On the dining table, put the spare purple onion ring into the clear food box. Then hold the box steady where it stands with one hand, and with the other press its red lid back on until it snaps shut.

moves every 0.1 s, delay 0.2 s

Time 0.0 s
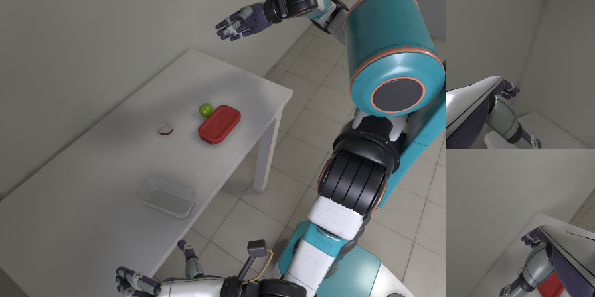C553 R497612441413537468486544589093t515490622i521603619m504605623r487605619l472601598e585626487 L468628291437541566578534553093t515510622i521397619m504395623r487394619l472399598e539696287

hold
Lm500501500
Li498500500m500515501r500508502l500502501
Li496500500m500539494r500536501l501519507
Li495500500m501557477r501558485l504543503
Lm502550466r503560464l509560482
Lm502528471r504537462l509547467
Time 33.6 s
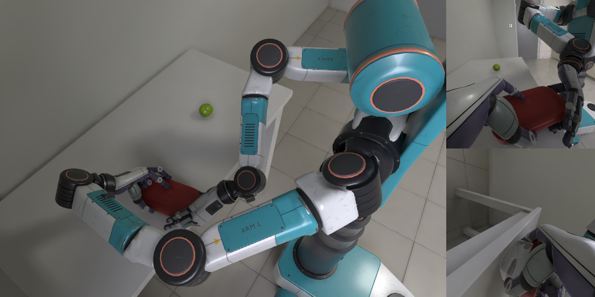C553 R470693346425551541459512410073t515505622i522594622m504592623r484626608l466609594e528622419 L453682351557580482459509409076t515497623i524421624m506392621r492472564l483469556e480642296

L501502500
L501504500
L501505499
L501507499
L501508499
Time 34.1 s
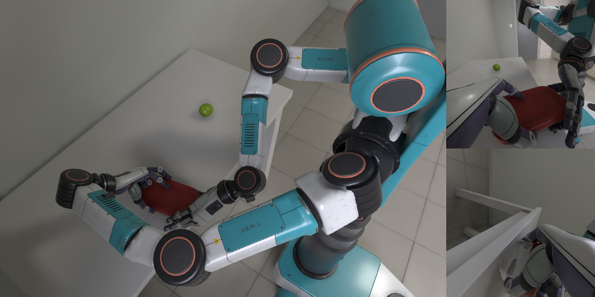C553 R470693346425551541459512410073t515505622i522594622m504592623r484626607l466609593e528622419 L453682352557580482459509409076t515497623i524421624m506391621r492472564l483469556e480642297

L501509499
L501509499
L502510499t501461493i498503500m500536500
L502510498
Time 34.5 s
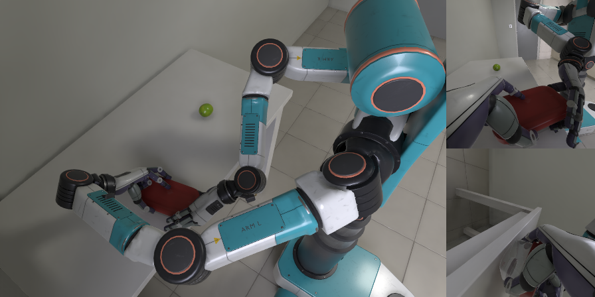C553 R470693346425551541459512410073t515505622i522594622m504592623r484626607l466609593e528622419 L453682352557580483459510409076t517497623i525420624m506391621r492472564l483469556e480643297

L502511498
hold
L502510499t499463494i497503500m500535500
L502506499
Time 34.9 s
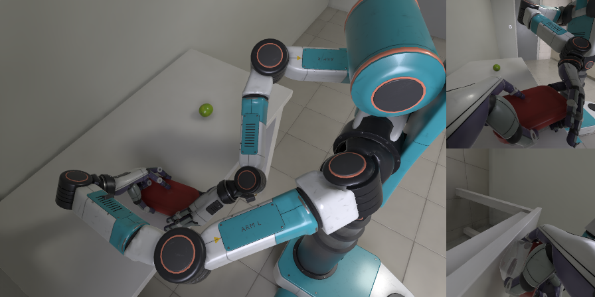C553 R470693346425551541459512410073t515505622i522594622m504592623r484626607l466609593e528622419 L452683352558580483459510409076t518497623i525420624m506391621r492472564l483469556e480643298

L503502499
L502501499t499464494i498502500
hold
hold
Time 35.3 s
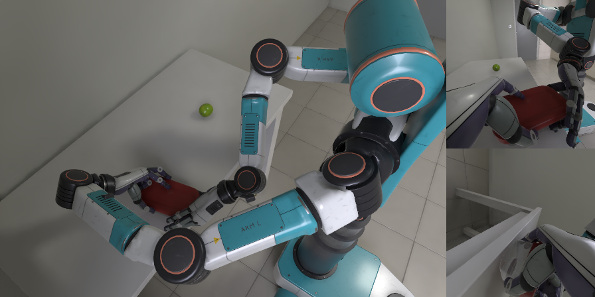C553 R470693346425551541459512410073t515505622i522594622m504592623r484626607l466609593e528622419 L453682352557580482459510409076t517497623i524420624m505391621r492472564l483469556e480643297

Rt500506500i500498500m500497500r500502498l500501499
Rt499500500i499500500m499500500r500501500l500501500
Rt500499500i500501500m500501500 Lt501465494m501534500
Rr500499500l500501499
Rt500499500i500501500m500501500r500502498
Ri500501500m500501500r500504496l500502498
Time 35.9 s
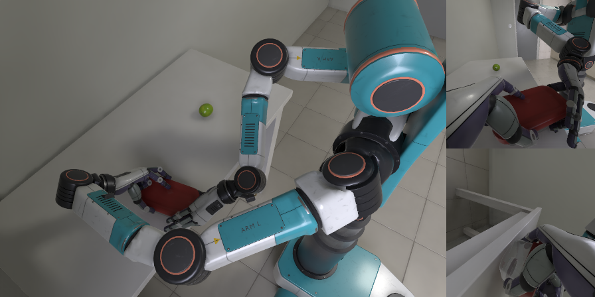C553 R470693346425551541459512410077t515503622i522595622m504593623r484628607l466610593e528622419 L453682352557580482459509409076t517497623i524420624m505391621r492472564l483469556e480643297

Rt500495500i500505499m500505500r500501498l500504496
Rt500491500i500508498m500508500r502502497l502506494
Rt500489499i500510496m500511499r502501497l503506494 L501502499
Rt500489497i499510495m500511497r502504495l502508491
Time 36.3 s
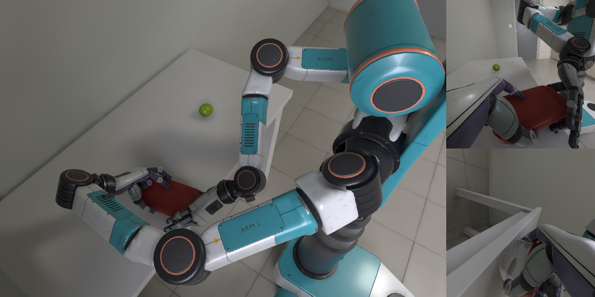C553 R470693347425551541459512410083t515500622i522599621m504597623r484630604l466613590e528622419 L453682351557580482459509409076t517497623i524420624m505391621r492472564l483469556e480643297

Rt500489496i499510494m500511495r502503496
Ri500505496m500506497r501501498l500505494 Lt501466495
Ri500501498l500503496
Ri500498500r500499500l500501498
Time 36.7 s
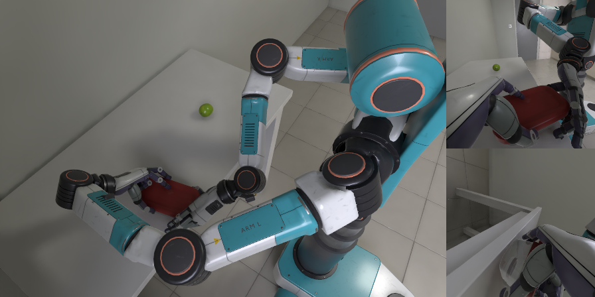C553 R470693347425551541459512410093t515485619i521612615m504611619r487633599l468621580e528622419 L453682351557580482459509409076t517497623i524420624m505391621r492472564l483469556e480643297

Rt501500500r500498501l501500500 Li499501500m501533500
Rt502500500r500498502l501499502
Rt500501500r500497503l501498502
Rt498501499r500497503l501498503
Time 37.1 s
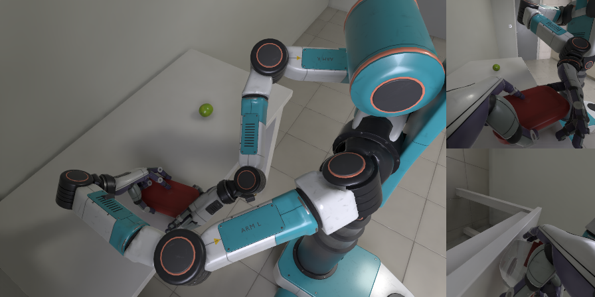C553 R470693347425551541459512410093t516482618i521610615m504612619r487631600l469623578e528622419 L453682351557580482459510409076t518497623i524420624m505391621r492472564l483469556e480643297

Rt500501499r500497503
Rt499501499r500497502l501498502
Rt502500500r500497502l501498503 Lt494515499i499500500m500484494
Rr500497502l501498503 Lt493521497i499501500m501482493
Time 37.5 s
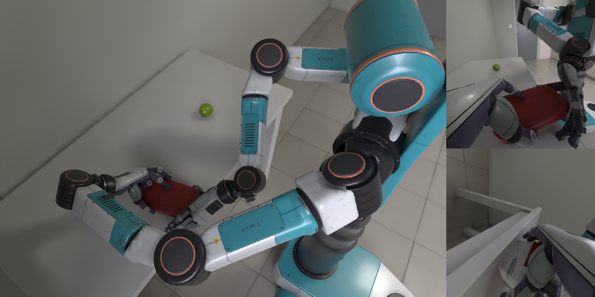C553 R470693346425551541459512410093t515484617i521610615m504612619r487628604l469620582e528622419 L453682351557580482459510409076t518497623i524420624m505391621r492472564l483469556e480643297

Rt501499501r500498502l501498503 Lt493522496i499503500m501482493
Rr500498503 Lt497514496i499504500m500486493
Rr500497503l501498502 L501502500t499500500i499506500m500494497
Rl501498502 Lt501494502i498507500m500499500
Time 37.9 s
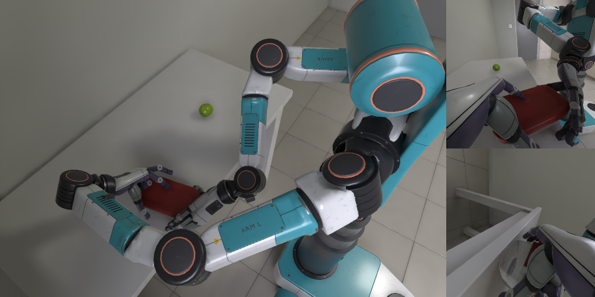C553 R470693347425551541459512410093t516482618i521610615m504612619r487625607l470618585e528622419 L453682351557580482459509409093t511518620i524420624m506371613r492472564l483469556e480643297

Rr500497502l501498502 Li498509500m500503502
Rr500497502l501498502 Lt501496501i498510500
Rr500497502l501498502 Li498510500
Rr500497502l500497503 Lt500499500i498505500
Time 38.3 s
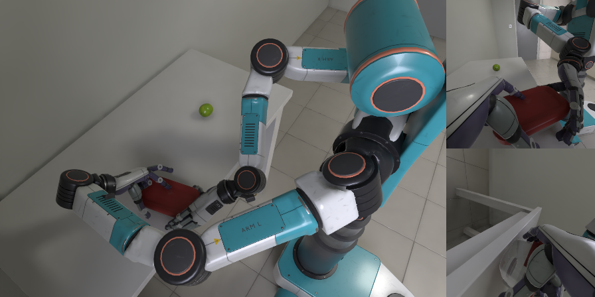C553 R470693347425551541459512410093t516483618i521610615m504612619r487621610l471615588e528622419 L453682352557580483459510409093t512513622i524423624m506371614r492472564l483469556e480643297

Rr500497502 Li498499500
Rr500497502l500497502 Li498494500
Rr500497502l500498502 Li499489499
Rt499495497i500505496m500506496r500503498l500503497 L501499500i499487499
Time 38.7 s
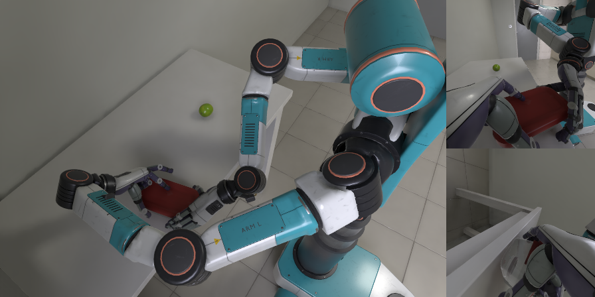C553 R470693346425551541459512410093t516483618i521610615m504612619r488617612l471612591e528622419 L453682351557580483459510409093t512512622i524423624m506371614r492472564l483469556e480643297

Rt498493497i500506496r500505497 L501490500i500488498
R505499498m500505497r500503498l500502498 L500479500i501496499
R513498495 L499469498500499503500t500499500i500501500m499500500
R522495491r500499501e500501497 L497464494500497506500t499499500i499502500m499499500e502481485
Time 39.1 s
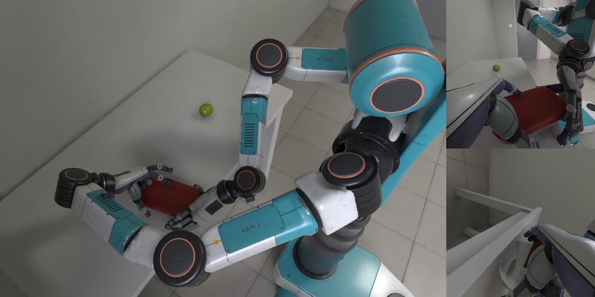C553 R471693346425551541459512410093t515477616i521616611m504617615r488620610l471614588e528622419 L453678351557580482459509409093t512512622i523409622m506371614r492472564l483469556e480641296

R530490487r500499501e500507499 L495461489500496509500i498501500
R531484486e501513503 L494462487501495511500i498500500
R527476489e501513505 L494466487501495512500
R522473491e501512505 L494471488501495511500
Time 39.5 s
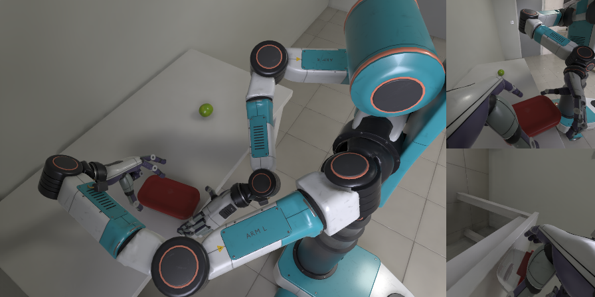C553 R482689341425551541459512410093t515476615i521616611m504618615r488619611l471614589e528625419 L450662347547587485463504407093t511510622i522411623m505370614r492472564l483469556e481633288

R517475493e502514503 L495476490501496509500i500499500
R511482495e501509502 L497483493500497506500m499500500
R505492498e500503500 L499492497
Re500502500
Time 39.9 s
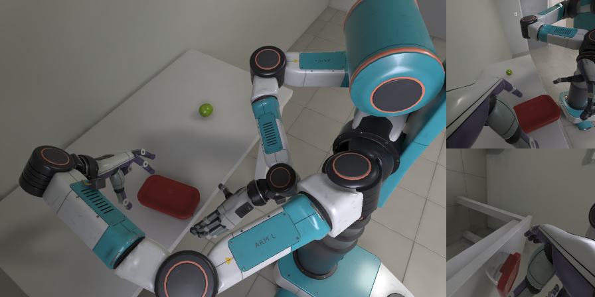C553 R490678338425551541459512410093t515476615i521616611m504618615r488619611l471614589e529629420 L448652343535593489469500405093t511510622i521410623m504370614r492472564l483469556e484628282

hold
hold
hold
hold
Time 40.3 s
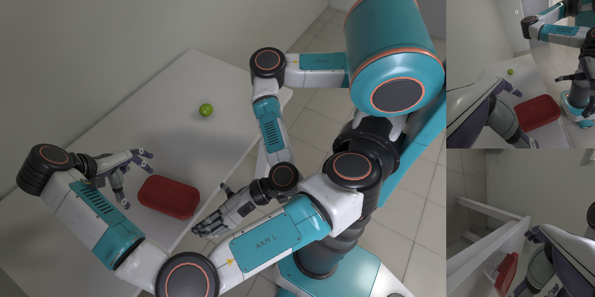C553 R490678338425551541459512410093t515476615i521616611m504618615r488619611l471614589e529630420 L448651343535593489469500405093t511510622i521410623m504370614r492472564l483469556e484628282

hold
hold
hold
hold
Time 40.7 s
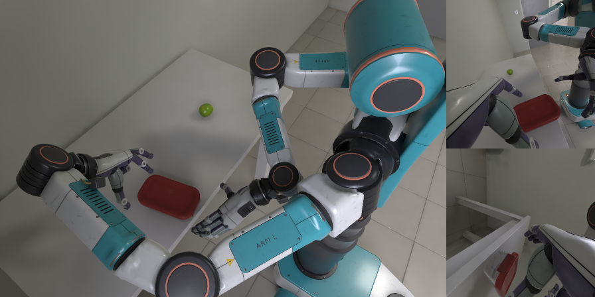C553 R490678338425551541459512410093t515476615i521616611m504618615r488619611l471614589e529630420 L448652343535593489469500405093t511510622i521410623m504370614r492472564l483469556e484628282

hold
hold
hold
hold
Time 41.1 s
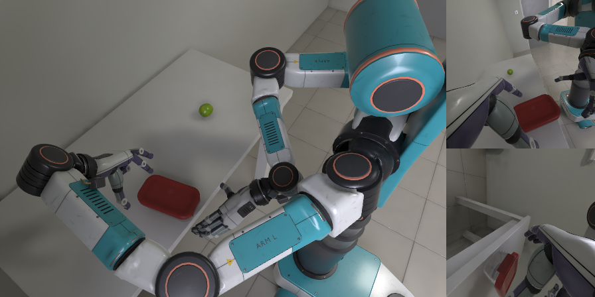C553 R490678338425551541459512410093t515476615i521616611m504618615r488619611l471614589e529630420 L448652343535593489469500405093t511510622i521410623m504370614r492472564l483469556e484628282

done
